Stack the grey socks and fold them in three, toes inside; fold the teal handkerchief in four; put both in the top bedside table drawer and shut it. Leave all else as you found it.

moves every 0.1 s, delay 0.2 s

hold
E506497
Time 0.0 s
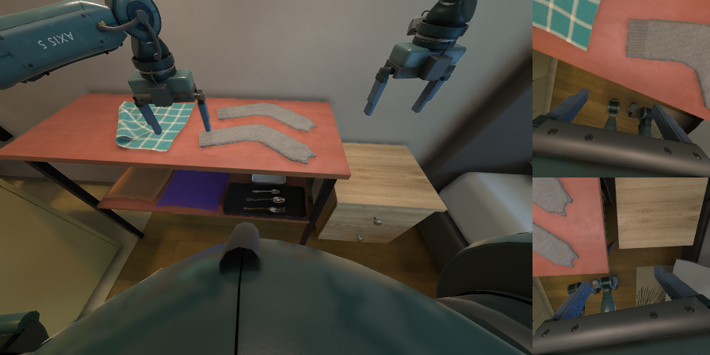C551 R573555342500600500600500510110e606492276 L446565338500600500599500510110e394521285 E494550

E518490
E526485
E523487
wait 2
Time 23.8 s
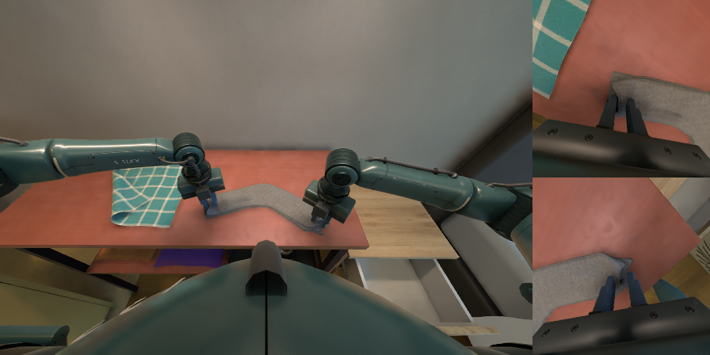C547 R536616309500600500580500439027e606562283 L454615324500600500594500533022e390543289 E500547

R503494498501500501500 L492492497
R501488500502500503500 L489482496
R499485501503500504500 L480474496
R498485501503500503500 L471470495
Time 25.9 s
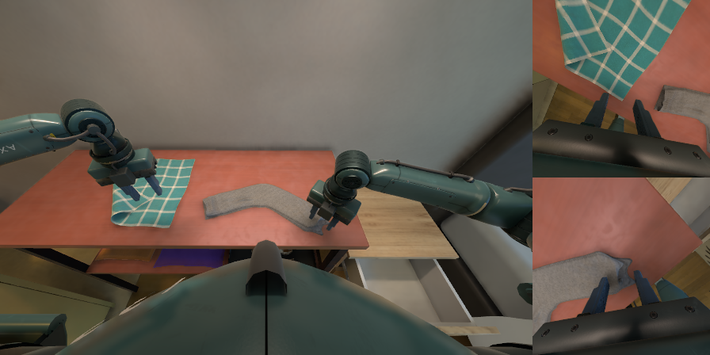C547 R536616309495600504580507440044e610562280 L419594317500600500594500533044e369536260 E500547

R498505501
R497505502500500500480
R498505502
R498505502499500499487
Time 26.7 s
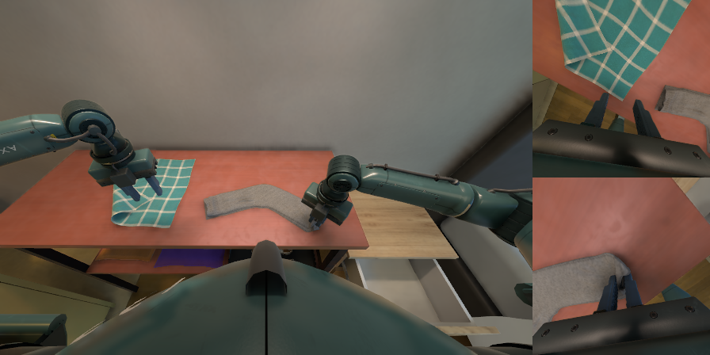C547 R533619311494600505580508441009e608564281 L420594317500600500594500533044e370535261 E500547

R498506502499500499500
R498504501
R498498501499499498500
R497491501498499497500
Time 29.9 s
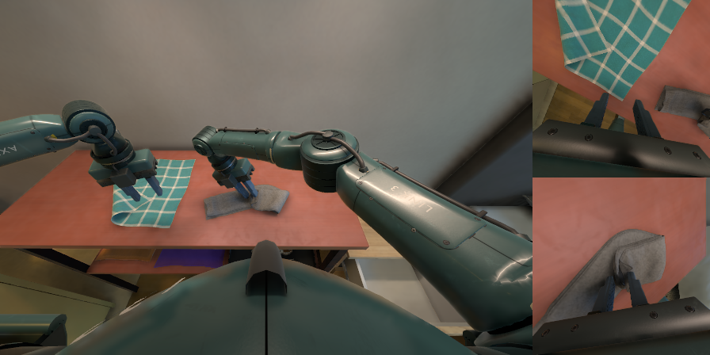C547 R486614332545589490587454481024e524548300 L419594317500600500594500533044e370535260 E500547

R497474501503500517500e540482515
R509469499503500516508e550479514
R524469496503500515500
R536471494503500513500 L501500500
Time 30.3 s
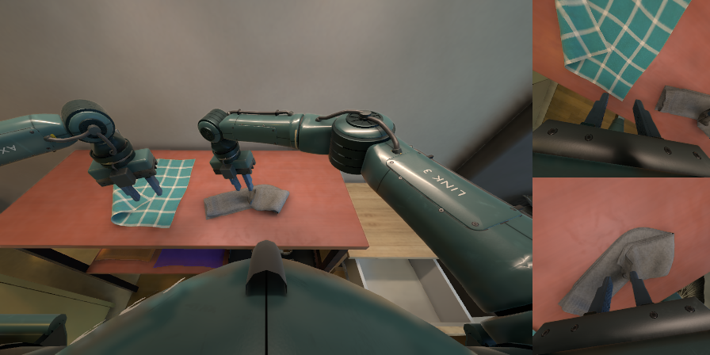C547 R481607333524597495595476480032e536542305 L419594317500600500594500533044e370535260 E500547

R544477493502500510500 L503502500
R546481492501499508500 L507503501
R550487492500498505500e559495488 L512505503
R553492492500497502500e555495484 L517507504500500499500
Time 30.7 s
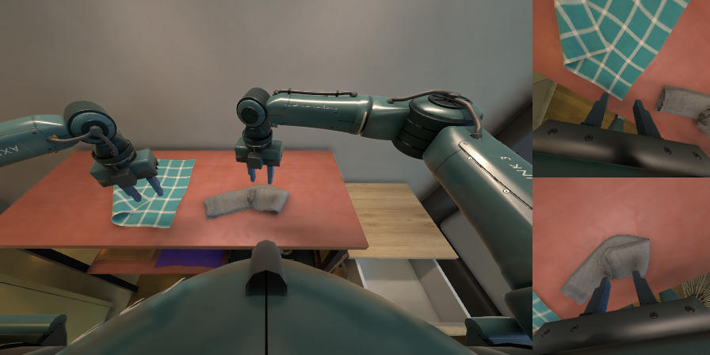C547 R497595331503600500598497479040e563537307 L420595317500600500594500533044e370536261 E500547

R554495492500496500500e550495481 L520509504
R554496491499496499500 L521509503501499499500
R554496491499496499500 L521508504501500499500
R555496491499496500500 L521508504501500498500e508500515
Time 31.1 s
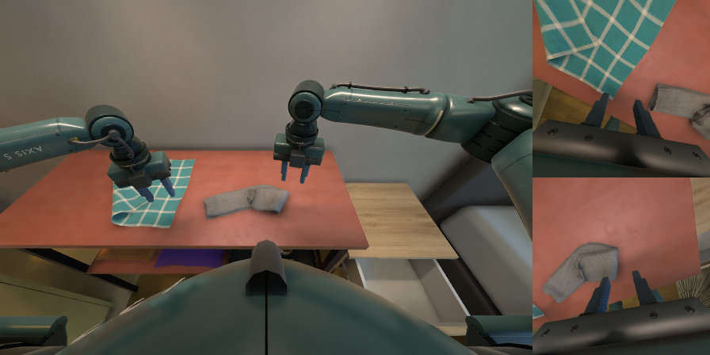C547 R519590327499600501599501484040e587534301 L428597318501600500594499533044e372536266 E500547

R555496492500496500500 L521509504e509499515
R553496492500496499500 L520509504500500499500
R553496492500496499500 L520509504500500499500
R554496492499496500500 L520509504500500498500
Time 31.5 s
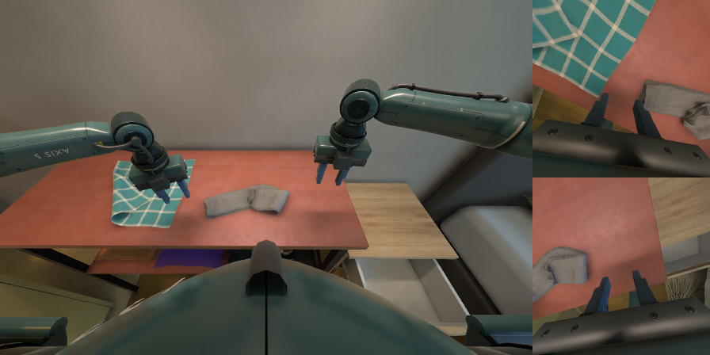C547 R539589324499600500599501489040e606534289 L435601320503600501594497534044e376537272 E500547

R554496492499496500500 L521508504501500498500
R553496492500496499500 L521508504
R552495492500497499500 L520508504
R549496492500497500500 L519508504500500499500
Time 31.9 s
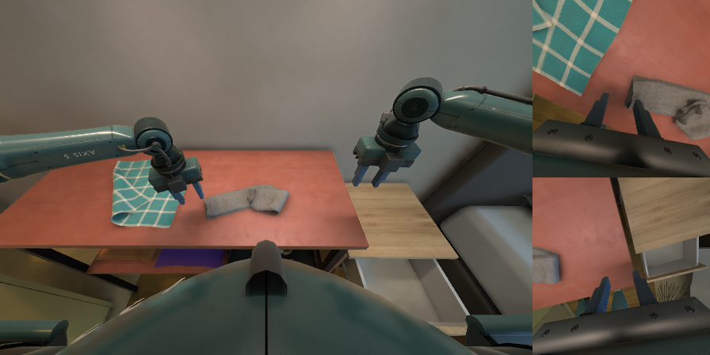C547 R565587321499600500600501495040e620535273 L445605322505600502594495534044e380539278 E500547

R539497494 L515506503
R525498496500498499500 L510504501
R512499498 L504502501501500499500
hold
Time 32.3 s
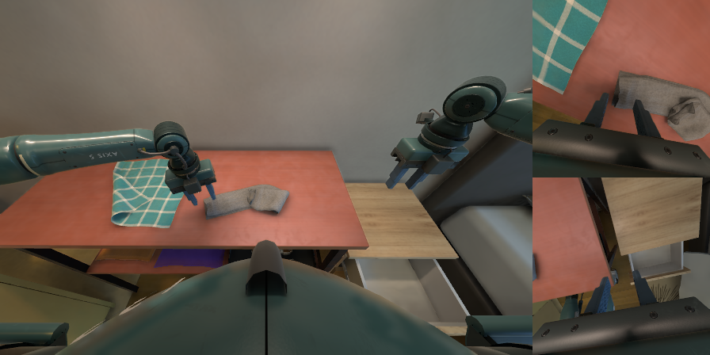C547 R583585318499600500600501499040e628535258 L452608323506600502594494534044e385540284 E500547

hold
hold
L501506500
L501513500
L502520501
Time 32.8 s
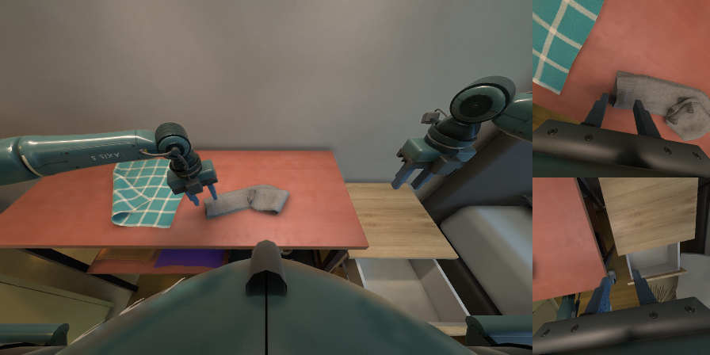C547 R585585317500600500600500500040e629535256 L453608323506600502594493534044e385541284 E500547

L503523501
L502521501500501500500
L501515501500501500495
L501507501500500500500
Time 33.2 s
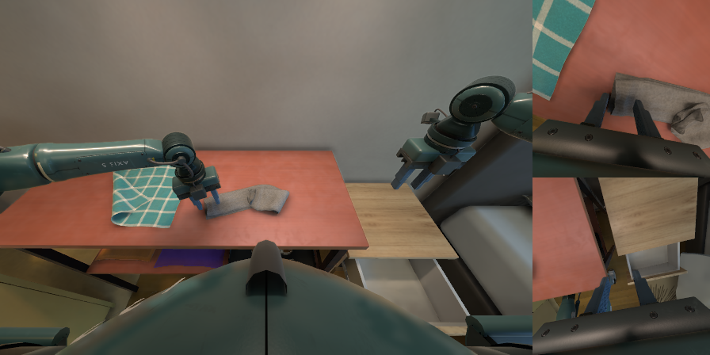C547 R585585318500600500600500500040e629535256 L453614324506600502594493534044e387544285 E500547

L502503500500500500488
L503504500
L503504500499500501490
L504504501
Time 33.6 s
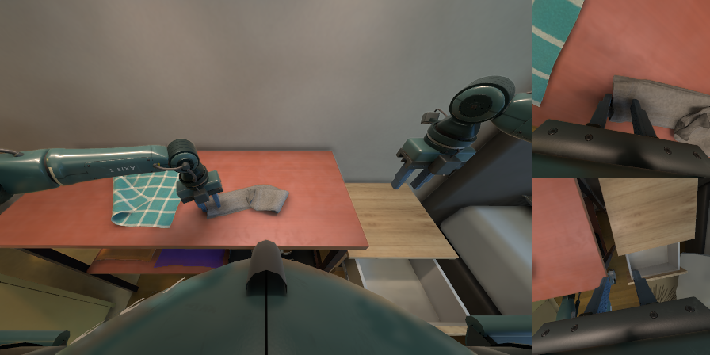C547 R585585318500600500600500500040e629535256 L454619324507600503594493533030e388546286 E500547

L503504501499499501490
L504504501
L503504500499500500494
L504504501500500500494
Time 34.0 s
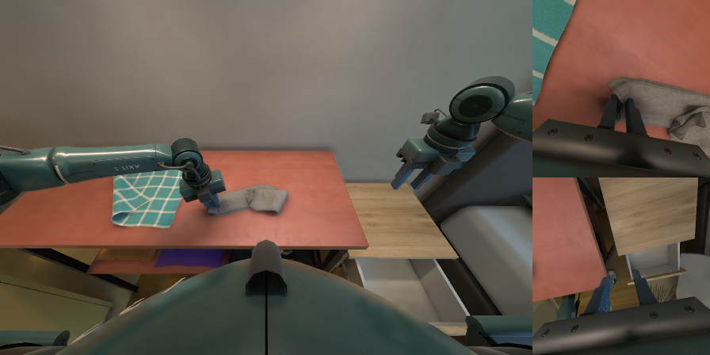C547 R585585318500600500600500500040e629536256 L456619325507600503594493533012e389546288 E500547

R500500501 L504505501
L503505500
L502503499499500501500
L503496499498501502490e505495505
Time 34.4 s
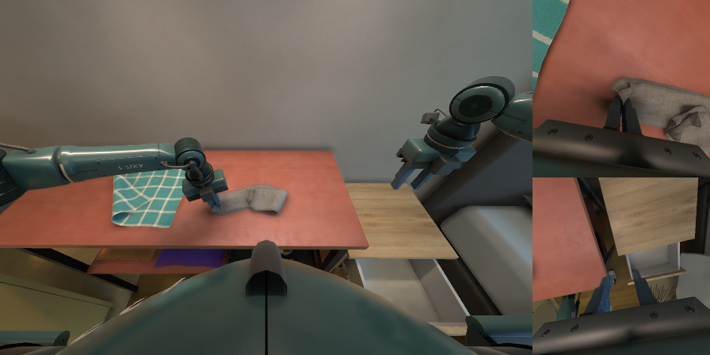C547 R585585318500600500600500500040e629536256 L458618326507600503594493533005e391546289 E500547

L504487500498501503500e508488508
L505479501499502504500e508487508
Re499497500 L504479500498502505500
L503486500
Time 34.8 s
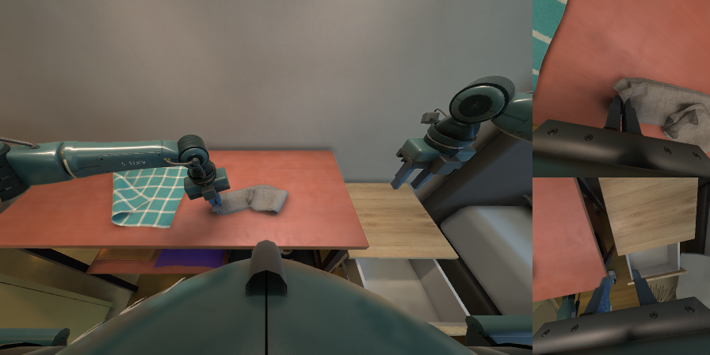C547 R585585318500600500600500500040e629535256 L459616326504600501594495533005e392544290 E500547

hold
hold
hold
hold
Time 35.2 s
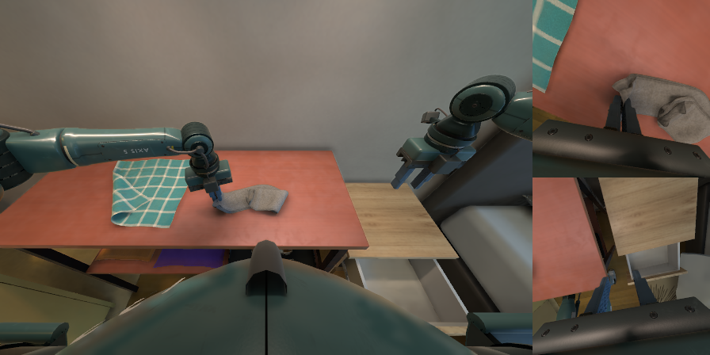C547 R585585318500600500600500500040e628535256 L460610326500600500595500531005e395541292 E500547

hold
L505494500500501502500
L511486501499503505500
L521477502498507508500
L529472503498509511500
L536474503498511513500
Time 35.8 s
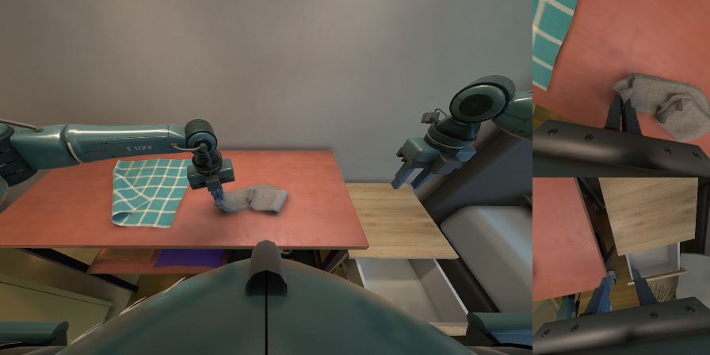C547 R585585318500600500600500500040e629535256 L462608326498600499595502530005e398539294 E500547

L538482503498512513500
L539491503498513513500
L540499503499514513500
L541507503500514513500
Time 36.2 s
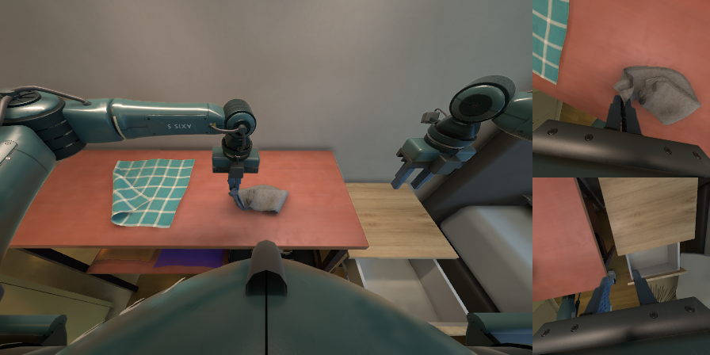C547 R585585318500600500600500500040e629535256 L476597327480598498597521514005e417533304 E500547

L541514504500514513500
L540521504501513512500
L538524503501513510500
L531525502501510507500
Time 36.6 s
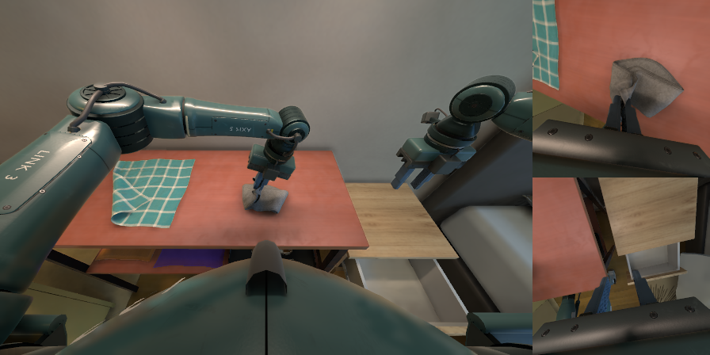C547 R585585318500600500600500500040e629535256 L493599329461592502592539495004e444534308 E500547

L523522502501508504510
L515516501501505502506
L510509500500502500510
L507503499
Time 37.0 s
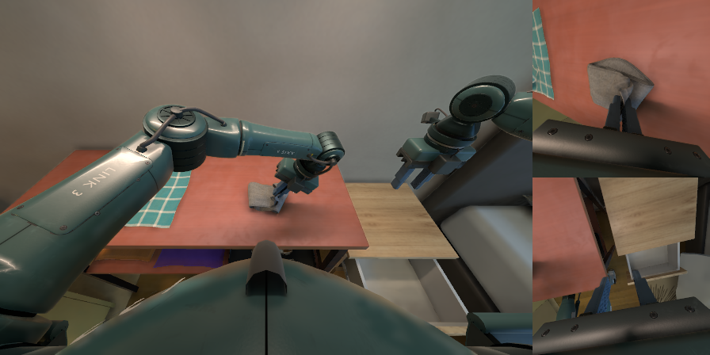C547 R585585318500600500600500500040e628535256 L507609330451587510585550483011e464541304 E500547

L507501498500500498512
L510502498500500496500
L513502498499500492500
L515498497497500488500
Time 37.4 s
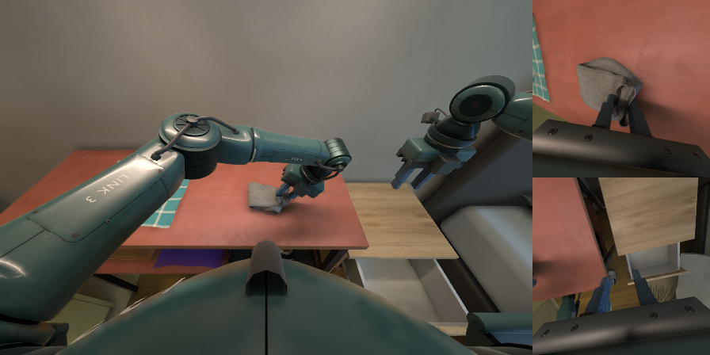C547 R585585318500600500600500500040e629535256 L510611330452587510585549482025e468543302 E500547

L515492496496500485505
L512480497496500484500
L504470499497500483505
L489465501497500484500
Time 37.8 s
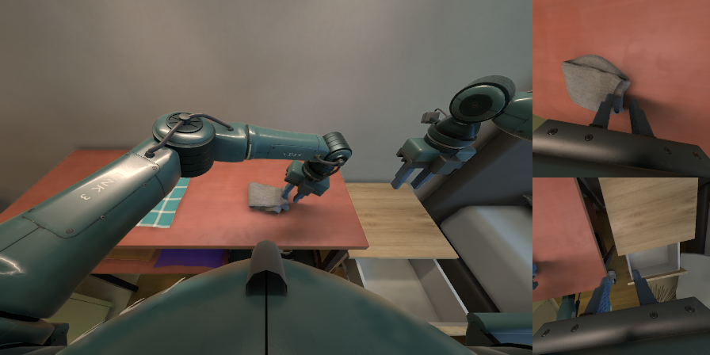C547 R585585318500600500600500500040e629535256 L516611328466594507592535480030e465542304 E500547

L475466502497500486505
R499500500500499500500 L465469503497498488500
R497500500500497500500 L460474502498496490500
R494500500501493501500 L456482500499492493500
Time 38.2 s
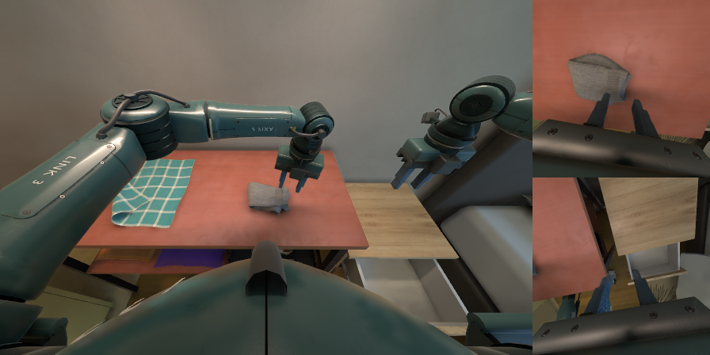C547 R585585318500600500600500500040e629535256 L514599328486599504597515479039e447536307 E500547

R491500501502490501500 L454490497501487496500
R489500501502488501500 L454495495502484499500
R487500501502486501500 L454497494502482501500
R487500501503485501500 L453498493502481502500
